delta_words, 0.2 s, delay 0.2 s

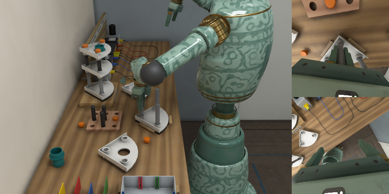R 140 512 1863, -25 96 11, 40 0 92, 110. L -34 767 1297, -1 100 -1, 38 1 93, 19. Base. Camera 850, -1 48 88, 100 2 0

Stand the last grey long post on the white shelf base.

R left 1 tipaway 0 L down 23 near 2 tipaway 0 open 21 B500500500
